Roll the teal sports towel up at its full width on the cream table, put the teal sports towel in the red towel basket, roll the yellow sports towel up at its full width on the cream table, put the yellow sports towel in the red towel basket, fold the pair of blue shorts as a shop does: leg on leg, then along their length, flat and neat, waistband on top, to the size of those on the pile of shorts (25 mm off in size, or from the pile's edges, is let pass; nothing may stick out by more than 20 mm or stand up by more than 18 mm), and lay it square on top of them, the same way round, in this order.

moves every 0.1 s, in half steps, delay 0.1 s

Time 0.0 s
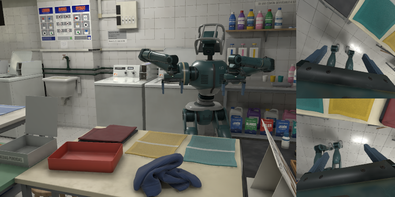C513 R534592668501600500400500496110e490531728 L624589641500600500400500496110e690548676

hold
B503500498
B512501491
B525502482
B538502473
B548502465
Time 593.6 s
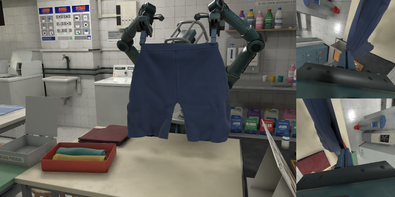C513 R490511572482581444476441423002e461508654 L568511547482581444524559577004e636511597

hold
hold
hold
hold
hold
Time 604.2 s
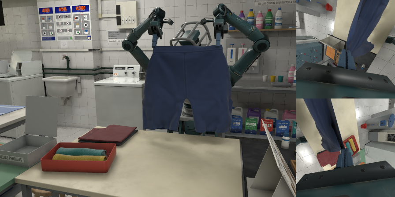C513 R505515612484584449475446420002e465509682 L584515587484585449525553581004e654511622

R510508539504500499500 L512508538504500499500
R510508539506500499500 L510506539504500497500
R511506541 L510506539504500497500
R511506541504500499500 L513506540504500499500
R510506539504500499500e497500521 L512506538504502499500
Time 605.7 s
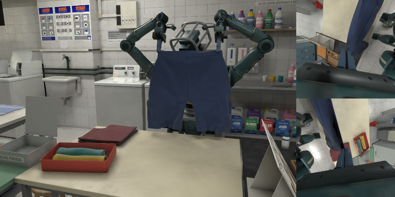C513 R512523637486590458473455415002e461511693 L591523611486589458527545585004e663513628

R501516504 L501514504502500500500
R500516500502500500500 L500514500
R500516500502500500500 L500516500502500498500
R500516500 L502516500
R498516498502500500500 L500516498502500500500
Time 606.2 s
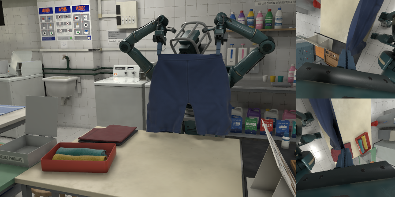C513 R512527637486590459473457414002e460512693 L591528612487590459528543586004e664514627

R494518489504500497500 L496518488504500499500
R492520477506500497500 L492522477
R491522469 L491524469504500497500
R490524467504500499500e498504486 L491524469506500497500
R489524469504500499500 L491522469
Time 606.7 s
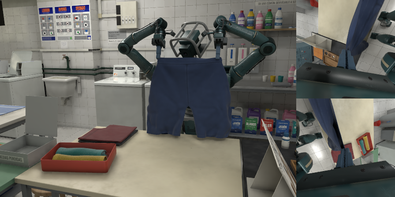C513 R510533632488592462472460413002e458514690 L590533607488592462528540587004e664516624

R489522469506500499500 L491522469504500499500
R489522469 L491522469504498499500
R491522469504500499500 L491522469506498499500e494504489
R489524469504500499500 L491522469504500497500
R489524469504500499500 L491524469504500497500
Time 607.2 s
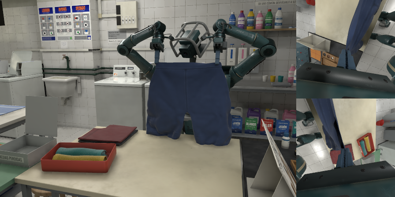C513 R508539624489593466472464411002e457516686 L587539599489593466528536589004e663518620

R489526469506500497500 L491528469504500497500
R491528469506502497500 L491530469506500499500
R489530469506502499500 L491530469506500499500
R489532469504500499500e499506484 L491532469506500497500
R489532469504500499500 L491532469504500497500
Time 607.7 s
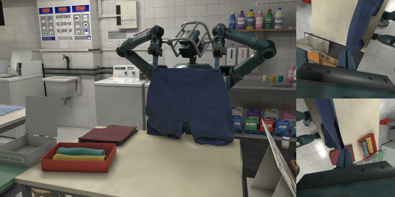C513 R505546616490595470471469410002e456518680 L585546591490595470529531591004e660521615

R489530469506500499500 L491530469504500497500
R489530469506500499500 L493530469504500499500
R489532467504500497500 L493532469506500499500e490508487
R489532469504500497500 L491532469506500497500
R489530469506500499500 L491530469506500497500
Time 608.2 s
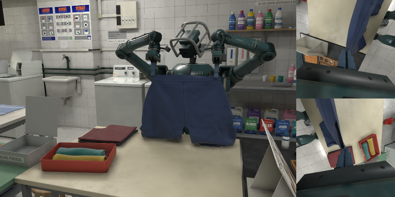C513 R503555608492596474471473408002e455521675 L582555583492596475529527592004e658523611

R489530469506500499500 L491532469
R491532469506500499500 L493532469504500499500
R489532469e503506481 L491530469506500497500
R487530470504500499500 L491530469506500497500
R489530471506500499500 L491532471504500497500
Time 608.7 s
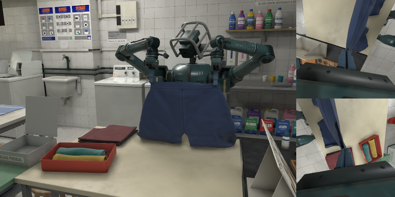C513 R500563600493598479471478407002e456524669 L579563575494598479530522593004e654526606

R489530471 L493532471504500499500
R489530473504502499500 L493530473504500499500
R489528473504502497500 L491528473504500499500
R489528473504500497500 L491528473504500497500
R489530473504500499500 L493530473504500497500e482506489
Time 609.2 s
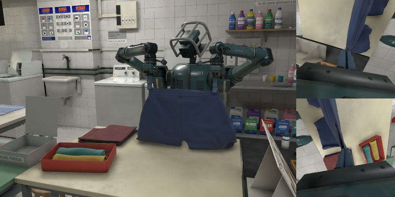C513 R497572592495599484470483406002e456528662 L577572567495598484530517594004e650530601

R489530473504500499500 L493530473504500497500e482506489
R489528473506500499500 L493530473504498499500e482510487
R489528473 L493530473506498499500
R489530473504500499500 L493530473506500497500
R489530473504500499500e509508478 L493530473
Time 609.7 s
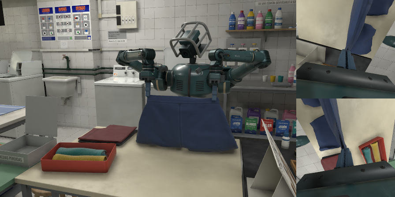C513 R495579585496599487470487406002e457531658 L575579560496599488530513595004e646532598

R489528473506500499500 L491528473504500497500
R489528473 L493528473
R489530473504502499500 L493530471504500497500
R489530473504502499500 L493530471504500497500
R490526475504500499500 L494528475504500499500
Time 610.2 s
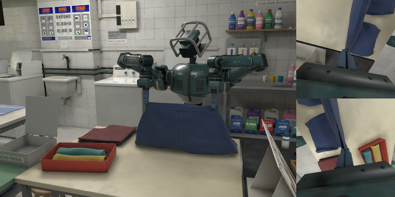C513 R493587578497600492470491405002e460535651 L572587553497600491530509595004e641536594

R491516485 L497518484502500500500
R495506495502500500500
L502498500
hold
hold
hold
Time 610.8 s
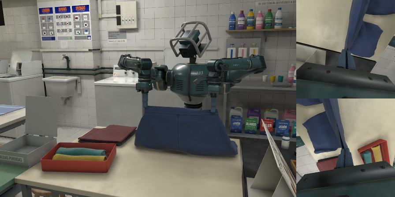C513 R492590575498600493470493405002e461537648 L571590550497600493531508595004e638539593

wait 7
B501500500
B508500500
B522500500
B537501499
B546501499
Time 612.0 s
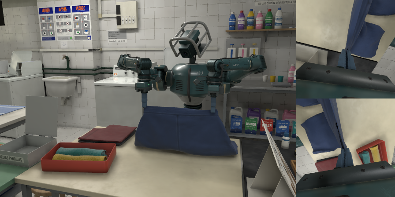C513 R491590571498600493470493405002e460537645 L570589546497600492531508595004e637539589

B546501499
B536501500
B518501500
hold
hold
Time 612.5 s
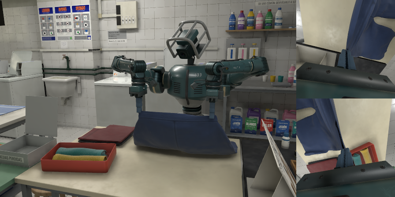C513 R485591553498600494470494405002e455537626 L565591527498600493531507595004e631539570

R499494504
hold
hold
hold
R500500500 L500500500
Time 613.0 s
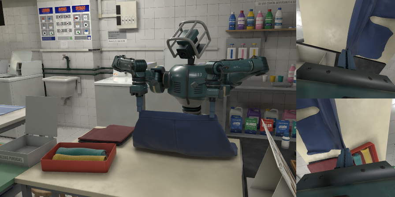C513 R486590554498600494470493405002e455537627 L565590529497600493531508595004e631539571

R500500500 L500500500
hold
hold
hold
hold
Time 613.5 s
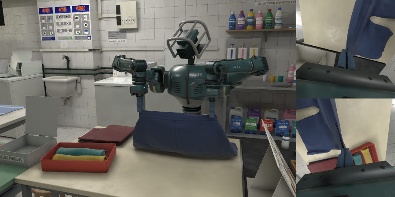C513 R486590554498600493470493405002e455537627 L565590529498600493531508595004e631539571

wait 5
R497516494 L499514494
R494532487 L498530488
R491542483498500500500 L495542485
R493540485 L495540483498500500500
R494540487 L495540485
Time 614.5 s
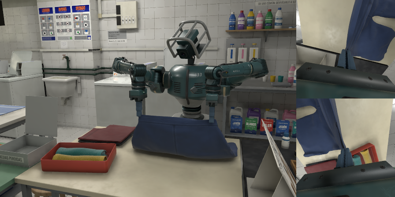C513 R485597551498600492470492405002e455541625 L564597526497600492531508595004e630542569

R493540485 L495538485
R491540483 L497540484
R491540483498500502500e506512489 L495540485e487514494
R493540485 L495540485e487512494
R493538485 L497538484498498498500
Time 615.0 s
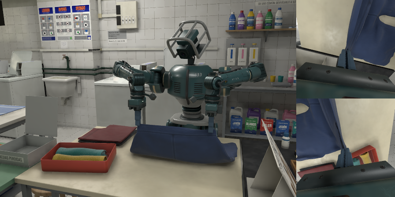C513 R484607548498600492470491405002e455545622 L562606523497600492531508595004e628546568

R491540485 L497540484
R491542485 L495540483
R491538481498502502500 L496540478498500500500
R490538477496502503500 L496538474496500501500
R489536473494500503500 L493536473494500501500
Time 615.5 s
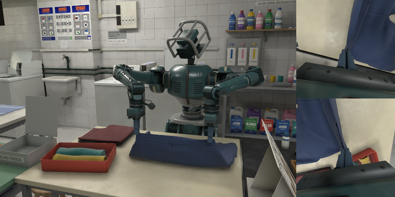C513 R482616543497600491469490405002e457550619 L561617518497600491530510595004e624551566

R488538474494500503500 L493536473494500501500
R488536474494500503500 L493536473494500501500
R488536474 L495536472
R488536474496500503500 L495536472494500501500
R488538474494500503500 L495536470e477520496
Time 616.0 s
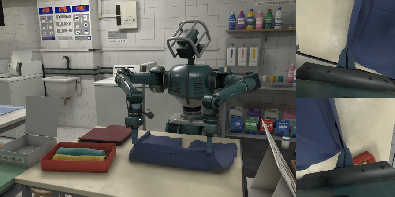C513 R480626536496599487470486406002e459556615 L559626511495599487530514594004e620557564

R488538476494500503500 L495536470494500501500e477516498
R488536476494500503500 L493536473494500499500
R488534478e518520485 L496536476494498499500
R491534481496502503500e516516487 L499534480
R491534483 L499532482496500501500
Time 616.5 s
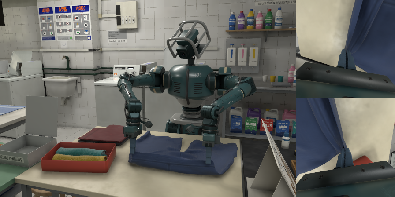C513 R478635530495598483470482406002e463562612 L556635505495598483530518594004e614563563

R489532486496500503500 L499532482496500501500
R491532483496500503500 L499532482496500501500
R491530485 L499530482496500501500
R492520491 L500520488
hold
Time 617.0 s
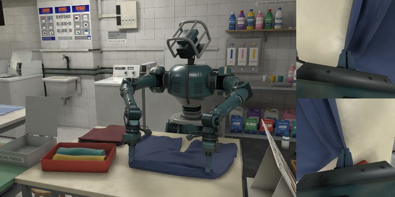C513 R477643526494598481470480407002e467568609 L555643501493598480530521593004e611569563

hold
hold
R495504495496500501500 L503504491498498498500
R492508489494500503500 L502508486496498499500
R492510487 L499510484496500499500
R491510485496502503500 L499508484494500501500
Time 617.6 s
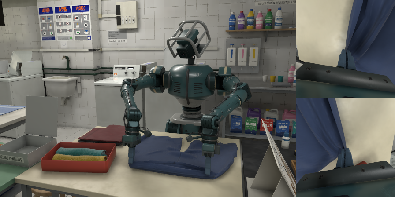C513 R477644525494597478471477407002e468569609 L555644500493597479529522593004e609570563

R491510485494502503500 L499508484
R491508485494500503512 L499508484496498501511
R492504487496500503500 L499506484496500499500
R494502487496500503519 L500502486494500501515
R498500488496500501500 L494498489494500501500
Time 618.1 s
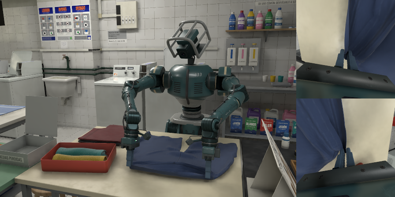C513 R475645521492596475471473408011e470572607 L554646496493597475529526592015e606573564

R498498490494500501510 L496496488494500501508
R496496490 L494496489494500501500
R496494488496500503503 L496494490496500503503
R498490488494500503500 L496488488494500503500
R498484488492500503503 L496484487494500503503
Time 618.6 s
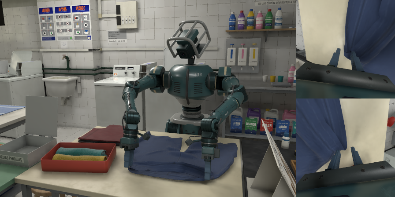C513 R474645518491595471471470409033e471572607 L553645493491595471529530591033e605573564

R494480487492500501500 L496480487492500501500
R496478488494500501500 L496478488494500501500
R499474494 L499474496
R502466502 L503468504500500500503
R501464508e489470506 L501464508
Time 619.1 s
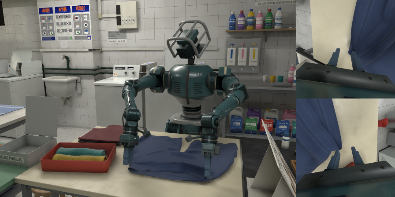C513 R473640515489593466472464411036e470570607 L552640490490594466528535589036e606571564

R502464510502500500504e491468506 L501464508
R503466508 L503464508502500500500e510470500
R505468507 L503468508
R501478506 L501476504
R501492504
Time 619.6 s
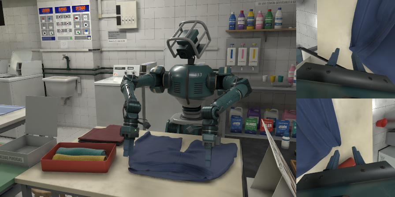C513 R474630517489594467472465411040e468563609 L553630492490594467529534589039e609564564

hold
hold
hold
hold
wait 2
L478492514502500500507
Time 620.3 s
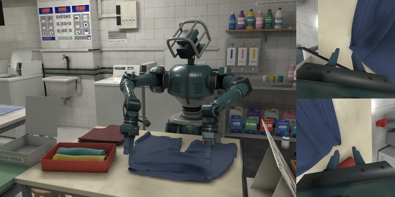C513 R474629518489594467472465411040e467562609 L553629492490594467529534590039e610563564

L458484527502500500513
L447480535
L451480534502500500509
L449480533
L449480533502500500506
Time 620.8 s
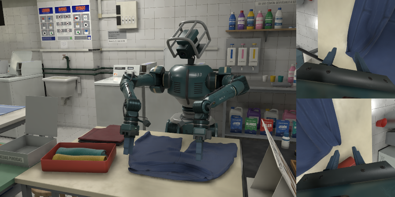C513 R474629518489594467472465411040e467562609 L543625500490595469529533590058e604560564

L449482535
L449480535502500500506e467482510
L449480535
L452482530502500500500
L471490519
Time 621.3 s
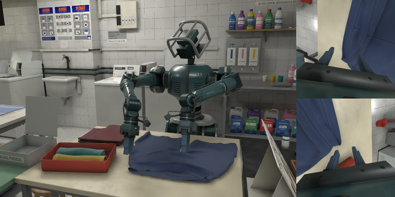C513 R474629518489594467472465411040e467562609 L529620509491595470529531590071e596557567

L489496506
hold
hold
hold
hold
L497518507504500499492
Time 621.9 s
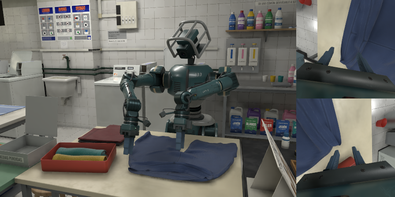C513 R474629518489594467472465411040e467562609 L527619510491595471529531591071e594557567

L494536511508500499484
L492546515510500496500
L492544513510500496488
L492544513510500498500
L492542513508500499492
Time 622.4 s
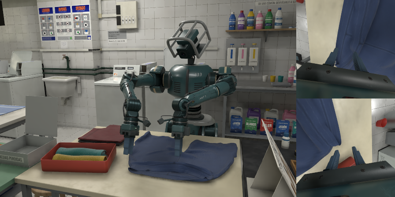C513 R474629518489594467472465411040e467562609 L525629513493597477529524593047e591562567

L492542513508500497500
L492542513508500497500
L495536507506500499500
L498528500
L499524496500500500500
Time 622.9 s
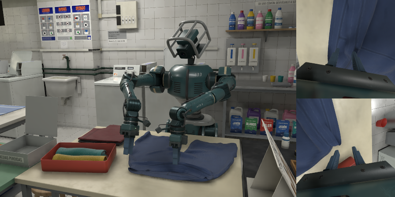C513 R474629518489594467472465411040e467562609 L523639516494599484530517594038e586570569

L499522496
L499524496
L499524496
L499524494
L497522496
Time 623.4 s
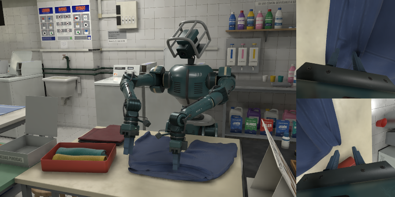C513 R474629518489594467472465411040e467562609 L523645515494598484530517594038e583575570

L498514498
hold
hold
hold
L502502500504500497495
L502502502508500497490
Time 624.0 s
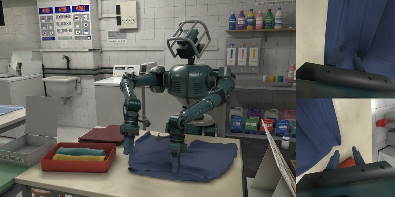C513 R474629518489594467472465411040e467562609 L523647514495599484530517594038e582577571

L501504504510500496500
L501504504508500497494
L501504506508500497500
L503502506506500497496e454516538
L503502506504500499500e470512525
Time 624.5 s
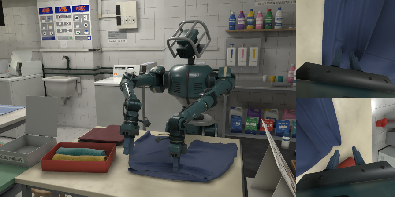C513 R474629518489594467472465411040e467562609 L523648515497600491530509595020e572581578

L503502506502500500493
L502500502502500500500e502498502
L501502504e511498490
hold
L500500500
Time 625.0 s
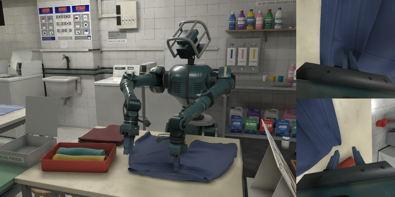C513 R474629518489594467472465411040e467562609 L524648516498600493530507595013e569582580

L500500500500500500487
L501500504502500500500
L502500512506500497500e513494490
L502500514508500497500
L503500508
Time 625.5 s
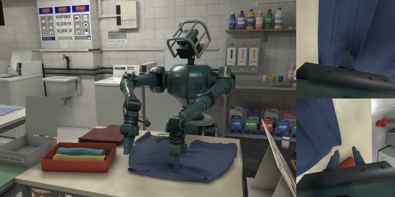C513 R474629518489594467472465411040e467562609 L524648518499600496531504595000e570581579

hold
hold
L500502500
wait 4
L497500496498500500500e505494495
L497502494496500501500e513494492
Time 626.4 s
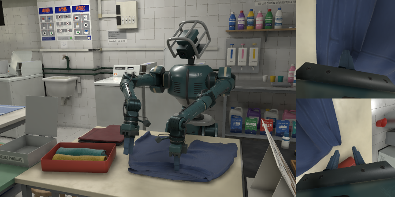C513 R474629518489594467472465411040e467562609 L524649519499600497530503595000e570581579

L499502492494500501500e519490483
L497502494494500503500e525486480
L497502492494500503500e522484486
L496502490494500503500e515494491
L496500488492500503500e513496490
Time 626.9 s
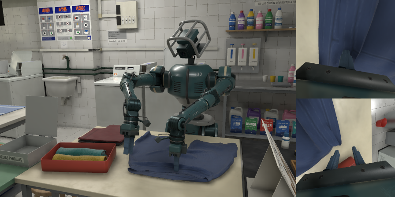C513 R474629518489594467472465411040e467562609 L524649517498600492530508595000e575578576

L496500488492500503500e511494490
L498502488492500501500
L496502488492500501500
L496500488492500503500
L496500488492500503500
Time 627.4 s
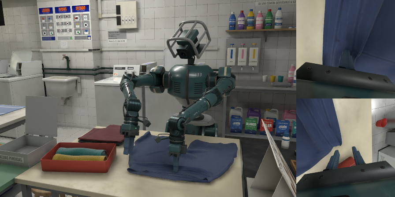C513 R474629518489594467472465411040e467562609 L523649514496599486530515594000e577577574

L498500488492500501500
L498500488492500501500
hold
hold
hold
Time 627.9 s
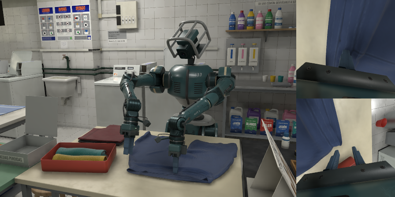C513 R474629518489594467472465411040e467562609 L522648512494598480530521593000e579576573

L497502496498500500500
L497502492494500503500
L496502490492500503500
L498500488494500503500
L496502488494500501500
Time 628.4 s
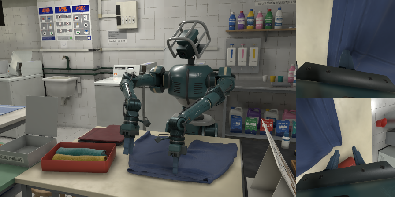C513 R474629518489594467472465411040e467562609 L522648510492597476529525592000e579576572

L496502490494500501500
L496500490492500503500
L496502490492500503500
L496502488492500503500
L496498490494500501500
